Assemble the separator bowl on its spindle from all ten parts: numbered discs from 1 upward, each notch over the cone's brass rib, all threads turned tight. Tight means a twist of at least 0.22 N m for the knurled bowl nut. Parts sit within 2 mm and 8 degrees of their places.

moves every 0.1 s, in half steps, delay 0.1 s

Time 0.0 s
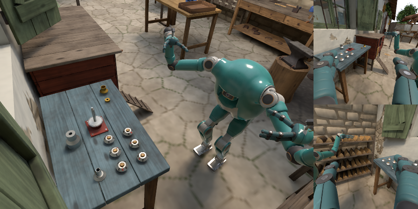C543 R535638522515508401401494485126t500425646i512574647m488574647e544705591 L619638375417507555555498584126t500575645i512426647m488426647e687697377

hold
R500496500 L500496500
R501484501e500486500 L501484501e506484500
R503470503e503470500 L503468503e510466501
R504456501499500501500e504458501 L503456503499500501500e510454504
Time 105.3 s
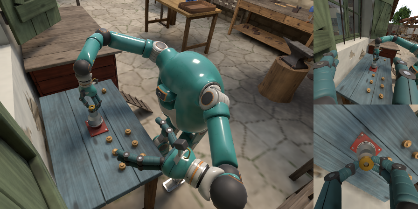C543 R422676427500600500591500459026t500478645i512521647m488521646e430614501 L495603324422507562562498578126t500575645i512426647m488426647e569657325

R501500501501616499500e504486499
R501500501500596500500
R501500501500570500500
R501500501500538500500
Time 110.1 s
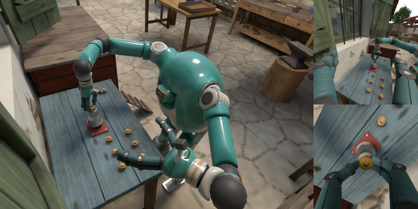C543 R422676427500600500473500404025t500478645i512521647m488520646e428625501 L495603325422507562562498578126t500575645i512426647m488426647e569657325

R500500500500550500500e501490501
R501500499500580500500
R501500499501600499500
R501500499500608497500
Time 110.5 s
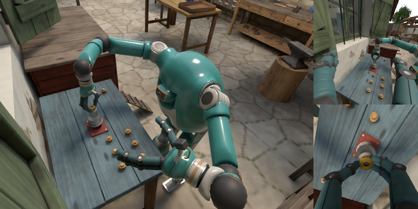C543 R423676427500600500442500418025t500479645i512521647m488520646e428624501 L495603325422507562562498578126t500575645i512426647m488426647e569657325

R500500497499612499500
R500500497500612500500
R500500497500612500500e501488499
R500500497499612499500
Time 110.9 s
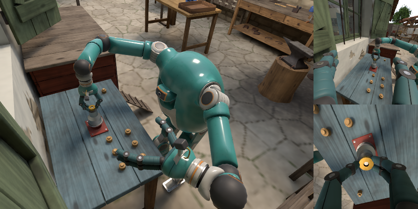C543 R423676427500600500401500485025t500478645i512521647m488520646e428623501 L495603325422507562562498578126t500575645i512426647m488426647e569657325

R499500499499612499500
R499500499500612497500
R499500499500612497500
R499500499501612499500e503486497
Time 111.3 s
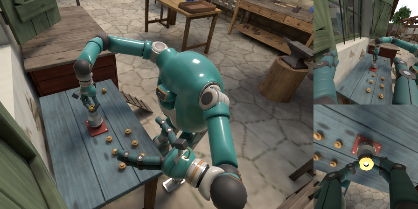C543 R423676427500600500422500563025t500478645i512521647m488520646e429621501 L495603325422507562562498578126t500575645i512426647m488426647e569657325

R499500499500612500500
R499500499500612500500
R497500500499612499500
R497500500500612497500
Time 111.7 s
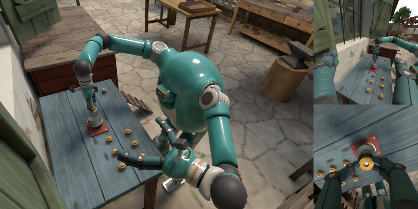C543 R423676427499600500493500600025t500478645i512521647m488520646e429619501 L495603325422507562562498578126t500575645i512426647m488426647e569657325

R497500500500610497500
R497500500500610500500e503486500
R499500501500612500500
R499500501499612499500
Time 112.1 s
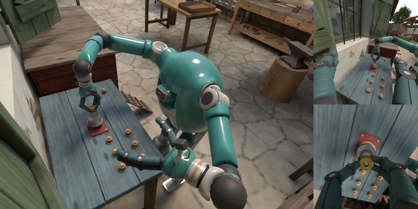C543 R422676427500600500568500573025t500478645i512521647m488520646e429617501 L495603325422507562562498578126t500575645i512426647m488426647e569657325

R499500501500612497500
R499500501501612499500
R499500501500612500500
R501500501500610500500e504484501
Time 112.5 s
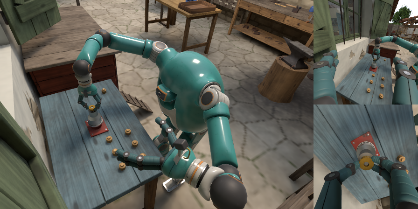C543 R422676427500600500599500490025t500479645i512521647m488520646e430615501 L495603325422507562562498578126t500575645i512426647m488426647e569657325

R501500501499612499500
R501500501500612497500
R501500501500608497500
R501500501501590499500
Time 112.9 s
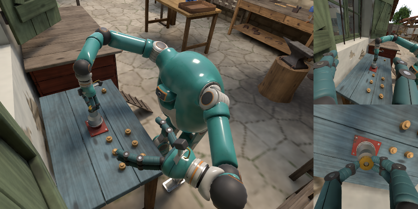C543 R422676427500600500568500426025t500478645i512521647m488520646e431613501 L495603325422507562562498578126t500575645i512426647m488426647e569657325

R501500501500568500500
R500500500500538500500
R500500500500514500500
hold
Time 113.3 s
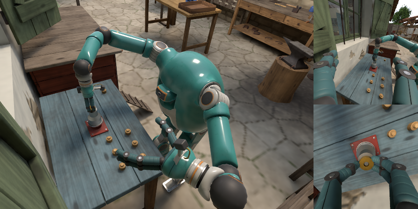C543 R422676427500600500523500403025t500479645i512521647m488520646e431611501 L495603325422507562562498578126t500575645i512426647m488426647e569657325

hold
R500500500500496500500t500506498i500495499m500496499
R500500500500492500500t500501500i500499500m500500501
R500500500500486500500t500499500i500501500m500502500
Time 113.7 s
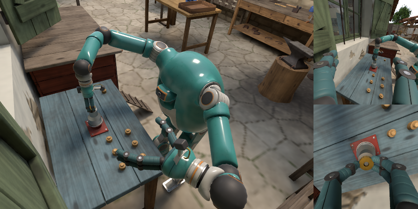C543 R422676427500600500524500403026t500478645i512521647m488521646e431611501 L495603325422507562562498578126t500575645i512426647m488426647e569657325

R500500500500474500500t500497500i500503500m500503500
R500500500500440500500t500496500i500504500m500504500e500500500
R500500500500406500500m500503500
R499500499500390503500
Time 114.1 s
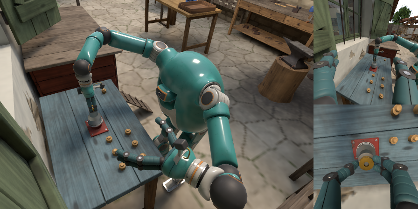C543 R422676427500600500554500416033t500474646i512525647m488524647e431612501 L495603325422507562562498578126t500575645i512426647m488426647e569657325

R499500499500386503500
R499500499500384500500
R499500499500384500500
R500500500499386501500
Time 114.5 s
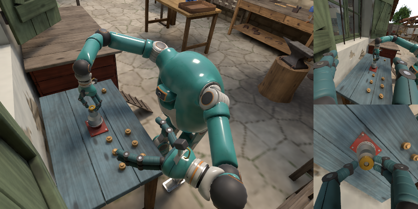C543 R422676427500600500599500485035t500473646i512526647m488525647e430615501 L495603325422507562562498578126t500575645i512426647m488426647e569657325

R501500499499384501500e499506501
R501500499500384503500
R500500497500384503500
R500500500501386501500
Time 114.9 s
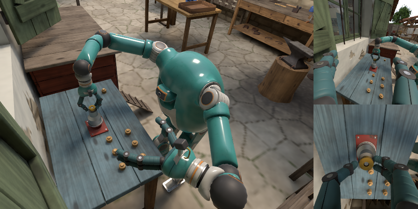C543 R422676426500600500569500572035t500473646i512526647m488525647e429617501 L495603325422507562562498578126t500575645i512426647m488426647e569657325

R500500500501386501500
R501500499499386501500
R503500500499384501500e499504501
R501500501500384500500
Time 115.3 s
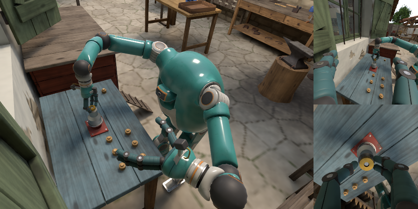C543 R422676426500600500492500600035t500473646i512526647m488525647e429619501 L495603325422507562562498578126t500575645i512426647m488426647e569657325

R500498500501386501500
R500500500500386503500
R501500501499384501500
R500502503500384500500
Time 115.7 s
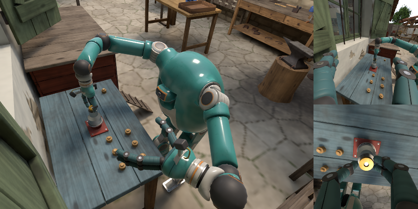C543 R423676426500600500427500568035t500473646i512526647m488525647e429621501 L495603325422507562562498578126t500575645i512426647m488426647e569657325

R501500501500384500500e500502500
R500500500500384503500
R500498500500386503500
R501502501500386500500
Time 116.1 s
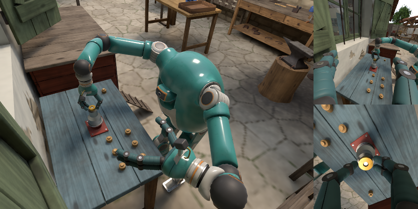C543 R422676427499600500401499490035t500473646i512526647m488525647e429622501 L495603325422506562562498578126t500575645i512426647m488426647e569657325

R499500501500384500500
R499500501500384503500
R499500501500390503500
R500500500500416500500
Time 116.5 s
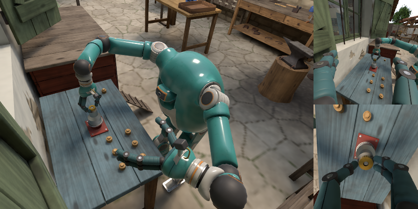C543 R422676427500600500450500413035t500473646i512526647m488525647e428625501 L495603325422507562562498578126t500575645i512426647m488426647e569657325

R500500500500446500500t500505500i500494499m500496500
R500500500500472500500m500495500e500494500
Rt500506500i500494500m500495500
Rt500501500i500499500m500495500
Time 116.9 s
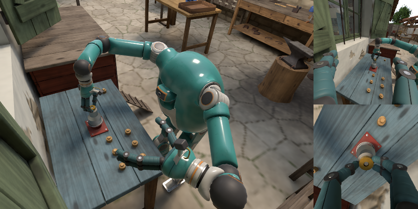C543 R422676427500600500474500403028t500477646i512522647m488522647e428625501 L494603325422507562562498578126t500575645i512426647m488426647e569657325

Rt500502499m500499499
Rt500506498i500496499m500497499
Rt500510497i500492498m500494498
Rt500509497i500493498
R500500500500504500500i500493498
R500500500500524500500t500509497
R500500500500552500500m500494498
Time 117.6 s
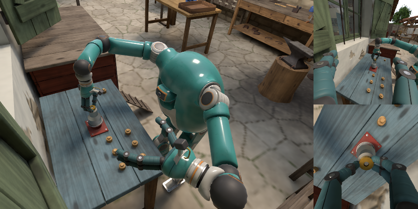C543 R422676427500600500471500404026t500478645i512521647m488521646e428624501 L495603325422507562562498578126t500575645i512426647m488426647e569657325

R501500499500580500500
R501500499501600499500
R501500499500608497500i500492497m500494498
R500500497499612499500t500510497
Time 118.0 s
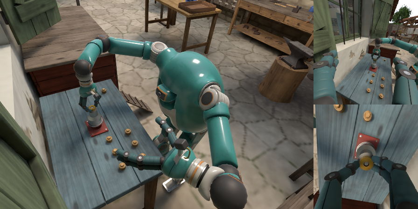C543 R423676427500600500427500431025t500478645i512521647m488521646e428624501 L495603325422507562562498578126t500575645i512426647m488426647e569657325

R500500497500610500500m500493498e503488500
R500498497501612499500i500493498
R500500497500612497500t500511496i500492498
R499500499499612499500
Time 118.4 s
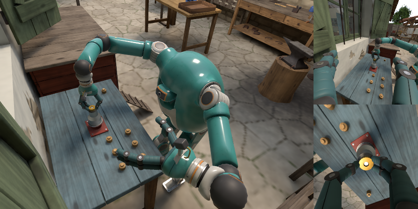C543 R423676427500600500400500506025t500478646i512520646m488520646e429622501 L495603325422506562562498578126t500575645i512426647m488426647e569657325

R499498499500612500500t500512496m500492498
R499500499500612500500
R499500499500610500500e503486500
R499500499500610497500
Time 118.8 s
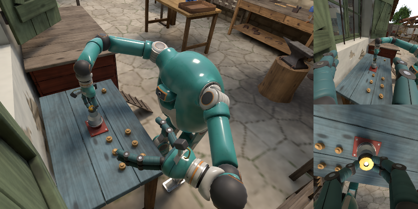C543 R423676427500600500445500584025t500478645i512521646m488520646e429620501 L495603325422506562562498578126t500575645i512426647m488426647e569657325

R497500500500612497500
R497500500499612499500
R497500500500612500500
R497500500501612499500
